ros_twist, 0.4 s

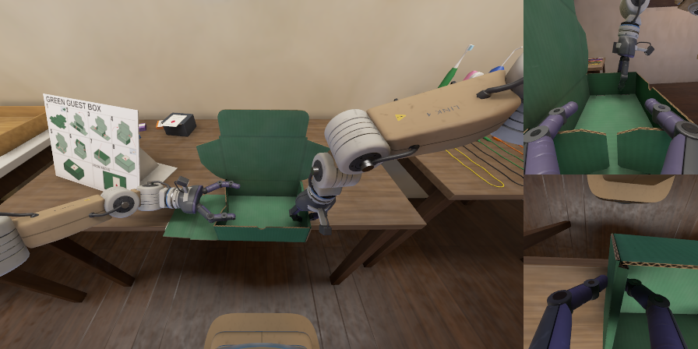R 391 -124 36, 17 5 -98, -3 100 4, 4, tips 0 -10 144, 0 11 145. L 424 83 81, -1 -100 -4, -100 1 0, 90, tips 0 54 146, 0 -53 147. Base. Head 0 44. Camera 113 0 485, 72 0 -70, 0 -100 0

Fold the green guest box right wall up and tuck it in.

right_twist: {linear: {x: 0.029, y: -0.030, z: 0.015}, angular: {x: -0.52, y: 0.02, z: 0.98}}
right_gripper: {position: 0.046}
right_thumb: {thumb_x: 0.000, thumb_y: -0.064, thumb_z: 0.005}
right_index: {index_x: 0.000, index_y: 0.075, index_z: 0.002}
left_twist: {linear: {x: 0.000, y: 0.001, z: 0.000}, angular: {x: 0.00, y: 0.00, z: 0.00}}
left_gripper: {position: 0.095}
left_thumb: {thumb_x: 0.000, thumb_y: 0.000, thumb_z: 0.000}
left_index: {index_x: 0.000, index_y: -0.002, index_z: 0.000}
cmd_vel: {linear: {x: 0.000, y: 0.000}, angular: {z: 0.000}}
head: {pan: 0.00, tilt: 0.00}
